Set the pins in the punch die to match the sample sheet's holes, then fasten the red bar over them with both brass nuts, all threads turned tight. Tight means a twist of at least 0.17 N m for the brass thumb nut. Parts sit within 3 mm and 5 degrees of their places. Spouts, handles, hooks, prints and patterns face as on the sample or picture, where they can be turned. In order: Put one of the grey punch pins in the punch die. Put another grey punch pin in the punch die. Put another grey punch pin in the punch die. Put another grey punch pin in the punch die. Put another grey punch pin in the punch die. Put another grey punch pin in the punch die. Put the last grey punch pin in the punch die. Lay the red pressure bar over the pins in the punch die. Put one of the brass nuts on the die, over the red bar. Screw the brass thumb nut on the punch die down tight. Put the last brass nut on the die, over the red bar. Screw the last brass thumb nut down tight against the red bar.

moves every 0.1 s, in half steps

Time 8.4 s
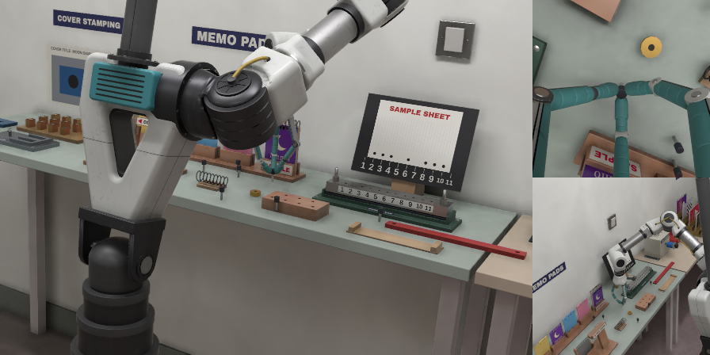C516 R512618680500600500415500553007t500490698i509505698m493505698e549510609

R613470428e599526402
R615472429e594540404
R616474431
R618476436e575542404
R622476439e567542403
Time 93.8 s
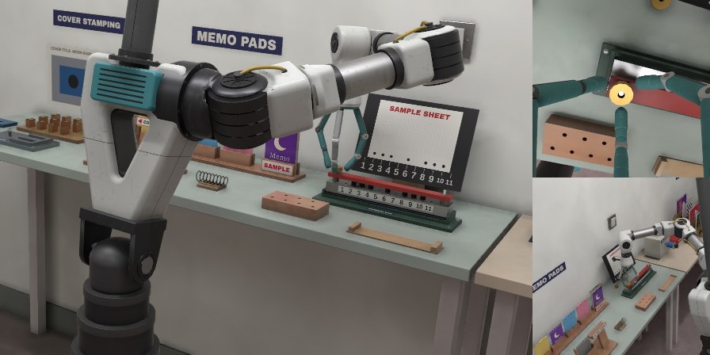C516 R547612674500600500578500437037t500475699i521512699m479512699e575534589

R498496499500352500500e504518501
R496498499500352500500
R496498499500354500500
R496498499501354498500e504516501
R498500499501354498500
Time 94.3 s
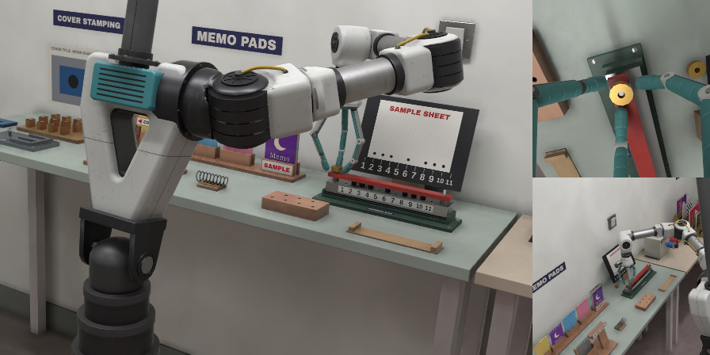C516 R547612674500600500594500534037t500475699i521512699m479512699e575537589

R498498499500354500500e502510501
R498496499500354500500t500505500i496498500m504498500
R498496499500354500500
R496498499t500505500m504497500
R498500499500490500500t500505500i497498500m504497500
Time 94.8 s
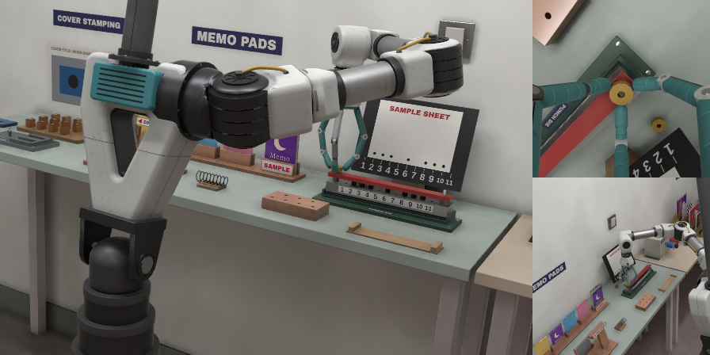C516 R547612674500600500523500597027t500480699i518511699m483510699e576539589

R498498499500574500500i497498500m504498500e500496500
R496496499500624500500t500501500i497498500
R496498501500640500500t500505498i495497498m506497498
R496498501500644500500t500513495i485492494m514491494e496486501
R496498501500646500500t500520492i477488490m523486489
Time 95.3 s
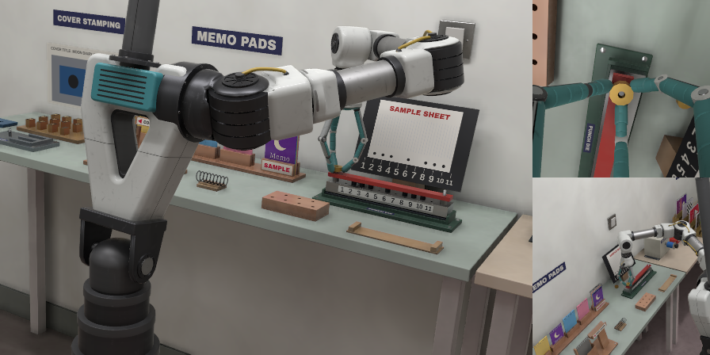C516 R547612673500600500581500559021t500483699i515509699m486508699e576538589

R497496501500648500500t500520493i477487490m524486489
R497496501500648500500i477486490m524486489
R499496502500646500500i477485490m525487489
R498496499500646500500e498488499
R498496499501646498500
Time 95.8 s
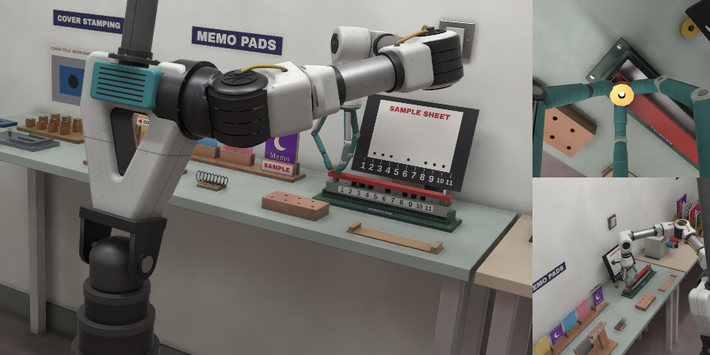C516 R547612674500600500592500461019t500484698i514509698m486507699e575535589

R498496499500648500500
R500496500500648500500e497486497
R500496500500648500500
R500496500500646500500
R498496499500646500500e494480498
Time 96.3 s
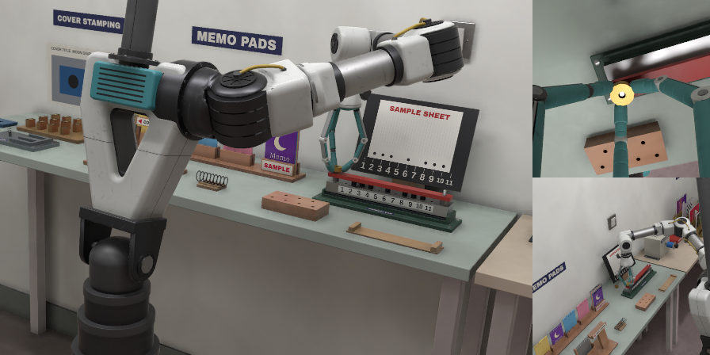C516 R547612674500600500514500401019t500484698i514509698m486507699e574532589

R499496497500646500500
R499496497500648500500
R499496497498648499500
R499496497498648499500
R499496497500646500500
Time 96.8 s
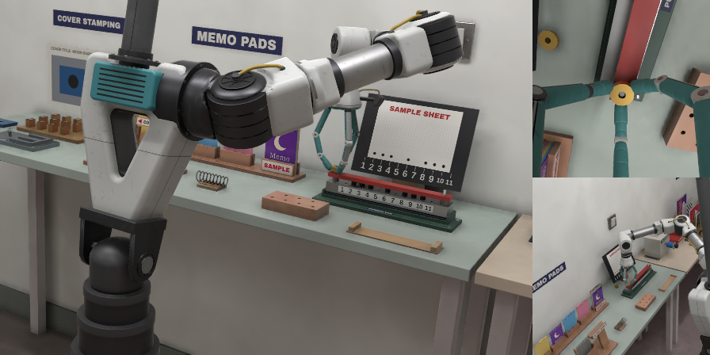C516 R547612674500600500429500430019t500484698i514509698m486507699e573528589

R497496497500646500500
R497496497500646500500
R497496497500648500500e485472505
R496496499500648500500
R496496499500648500500
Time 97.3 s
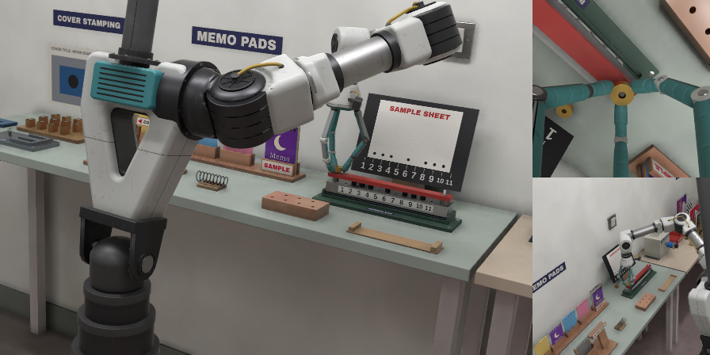C516 R547612674500600500406500535019t500484698i514509698m486507699e571523589

R496496499500646500500
R496496499500622500500t500517494i480486491m523489490e488480504
R496496499500578500500t500518494i477484490m525488489
Rt500515495i481487492m521490491
Rt500513496i483489493m518491493
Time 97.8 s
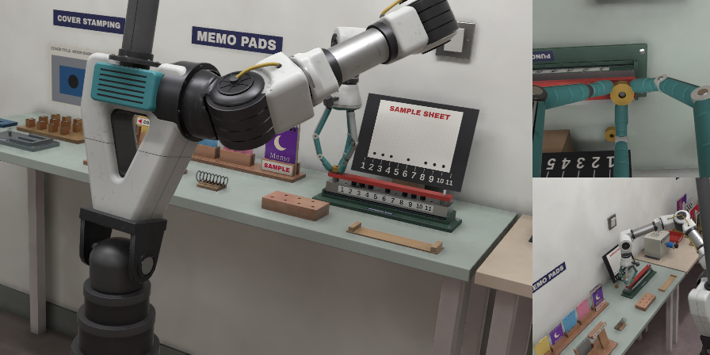C516 R547613674500600500455500589019t500484698i515508698m487508699e569519589

Ri484490494m517491494
Rt500512496
Rt500510497i487492495m514493495
R496494499t500504499i495497498m505498498
R496494499500492500500t500499500i501500500m499500500
R496494499500454500500t500499500i501500500m499501500
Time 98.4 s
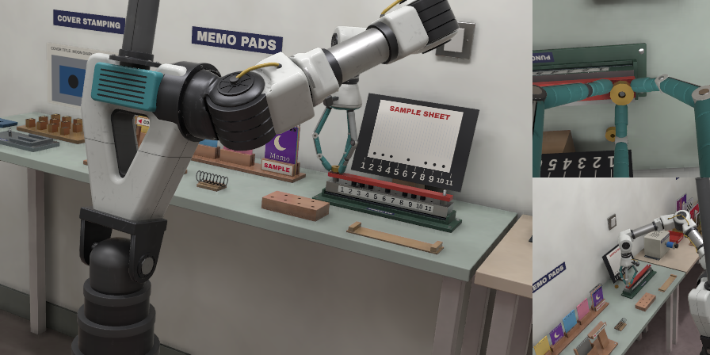C516 R547612674500600500454500589023t500482699i516509699m485509699e569519589

R496496499500410500500t500499500i502501500m499501500
R496496499500376500500t500498500i502501500m499501500
R498498499500360500500t500495500i504502500m496503500
R498498499501356498500t500494500i504502500m495503499e511524500
R498498499501354498500m496503500
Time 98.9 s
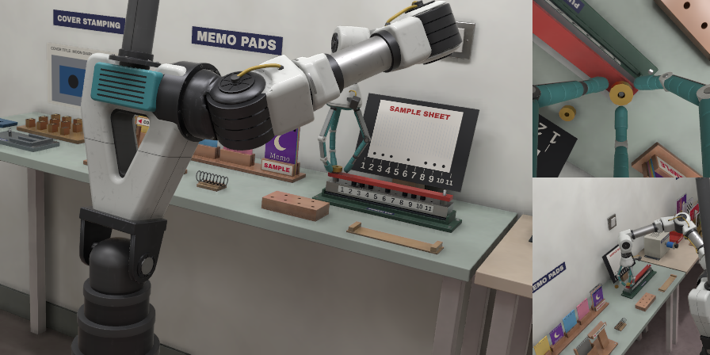C516 R547612674500600500402500522035t500476699i521511699m479512699e571524589

R498496499501354498500
R496498499500354500500i501501501
R498498499500354500500
R496498499500352500500e508522503
R498498499501352498500
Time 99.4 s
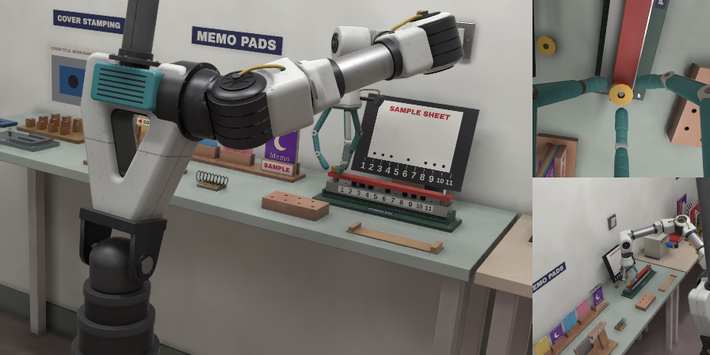C516 R547612674500600500431500427037t500475699i522513700m478513699e573528589

R496498499501352498500
R498498499500354500500
R498498499500354500500
R498498499500354500500e506520500
R496498499501354498500
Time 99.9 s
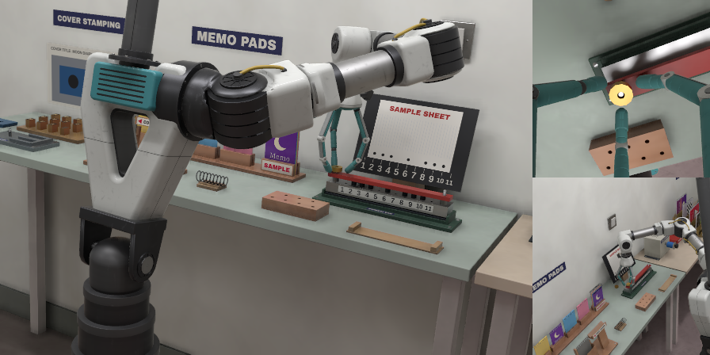C516 R547612674500600500527500404037t500475699i522513700m478513699e574532589

R496498499501354498500
R496498499500354500500
R498498499500352500500e504516501
R498498499500352500500
R496496499500352500500
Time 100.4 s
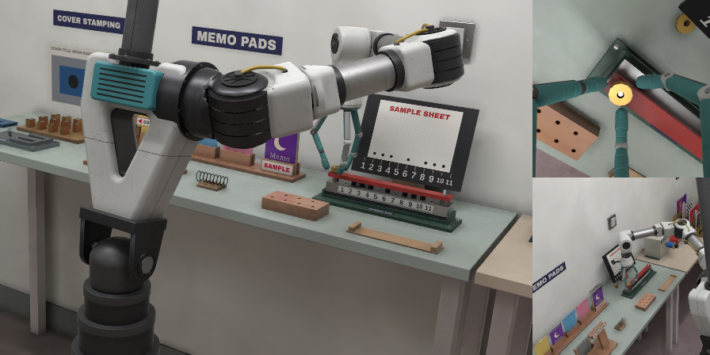C516 R547612674500600500597500474037t500475699i522513700m478513699e575535589

R496498499500354500500
R498498499500354500500
R498498499500354500500e504516501
R498496499500354500500
R498498499501354498500t500501500i497498499m502498500
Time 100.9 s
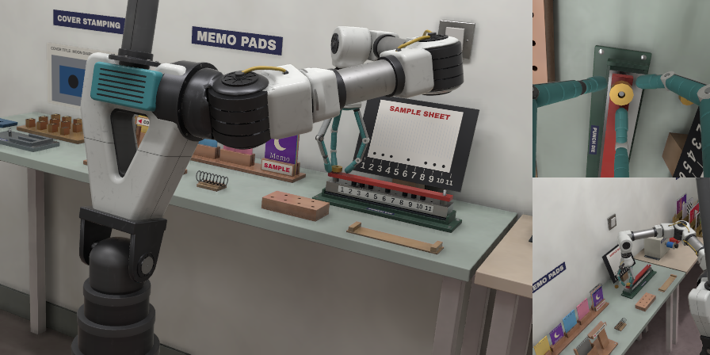C516 R547612674500600500572500569037t500475699i522513700m479513699e575538589

R498498499500354500500t500507500i495497499m504497500e502510501
R496498499500368500500t500509501i495498500
R496498499500444500500t500504500i496498500m504498500
R496498501500532500500t500503500i496498500m504498500
R497498501500604500500t500502500i499500500m501500500
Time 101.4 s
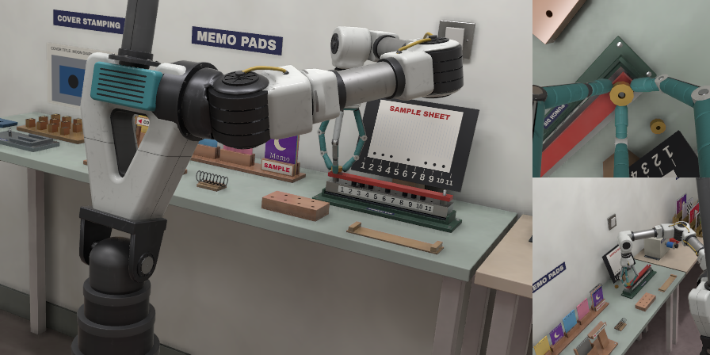C516 R547612674500600500534500594024t500482700i516509699m484510699e576539589

R498498499500634500500t500508498i493496498m507496498e498490499
R498498499500644500500t500513496i486492495m513492495
R498498499500646500500t500517494i481490493m518489493
R497498501500648500500t500518493i480489491m518489492
R497496501500648500500t500518493i478488491m519489492e498490499
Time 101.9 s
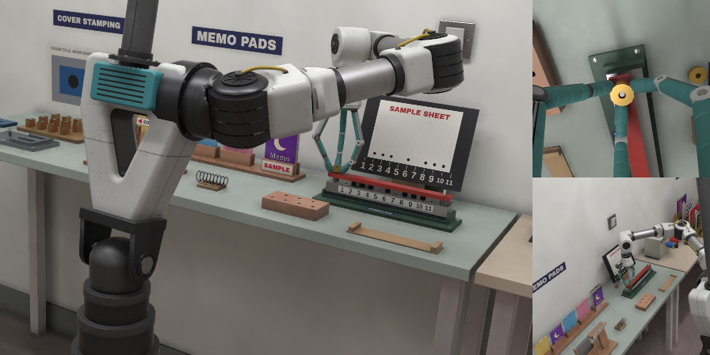C516 R547613673499600500598501521020t500484699i515508699m486508699e575537589

R497496501501648498500t500519493i477488490m521489491
R500496500501646498500t500520493i477486490m522488490
R500496500500646500500m523488490e496484499
R500496500500646500500i476486489
R500496500500648500500
